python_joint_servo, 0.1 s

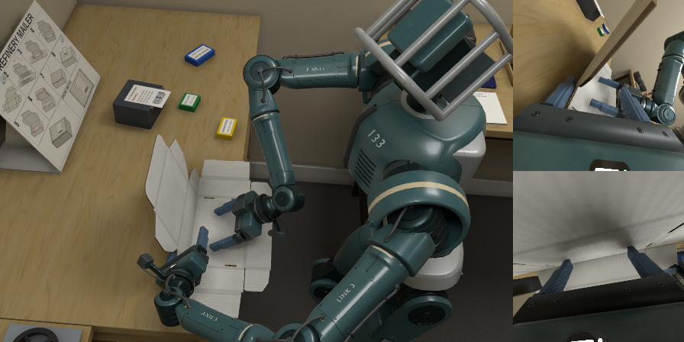R joints 84 3 -126 109 -157 87 -52, 440 10 878, 80 1 -61, -1 100 0, 100. L joints 60 46 -83 77 -22 55 -61, 495 104 938, -1 -97 -25, -73 -17 66, 81. Torso joints 434. Base. Camera 319 939 2050, 2 -70 -72, -100 -7 3
right.servo_j([1.468, 0.060, -2.197, 1.903, -2.743, 1.512, -0.910])
right.gripper.move(0.100)
left.servo_j([1.042, 0.804, -1.453, 1.337, -0.385, 0.968, -1.057])
left.gripper.move(0.081)
torso.move(0.434)
base.move(0.000, 0.000, 0.000)

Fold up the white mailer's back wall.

right.servo_j([1.454, 0.065, -2.204, 1.885, -2.724, 1.475, -0.919])
left.servo_j([1.016, 0.846, -1.428, 1.418, -0.441, 0.930, -1.183])
left.gripper.move(0.078)
torso.move(0.433)
